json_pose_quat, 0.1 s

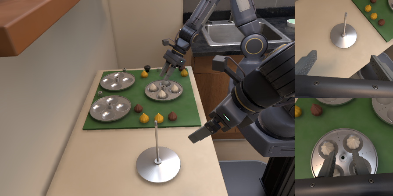R 467 -185 97, 54 26 -80, 43 -90 -1, 34. L 382 370 283, 44 -36 -82, -64 -77 0, 110. Base. Camera 496 783 659, 5 -81 -58, -100 -2 -6
{"right": {"position": [0.467, -0.185, 0.097], "rotation": [0.073, -0.926, -0.210, -0.305], "gripper": 0.034}, "left": {"position": [0.382, 0.370, 0.283], "rotation": [0.101, 0.897, -0.326, 0.283], "gripper": 0.110}, "base": [0.000, 0.000, 0.000]}

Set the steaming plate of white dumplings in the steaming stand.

{"right": {"position": [0.468, -0.179, 0.097], "rotation": [0.084, -0.912, -0.237, -0.323]}, "left": {"position": [0.382, 0.369, 0.283]}}
